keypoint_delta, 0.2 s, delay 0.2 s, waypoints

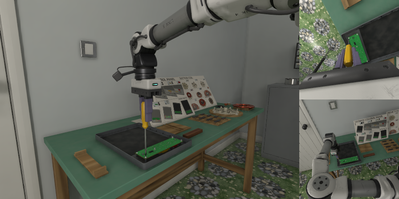R -13 139 514, 0 100 1, -51 0 86, 19. Base. Camera 299, 0 16 99, 100 2 0

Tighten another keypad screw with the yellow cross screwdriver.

R498499502505500519493500480 B500500500
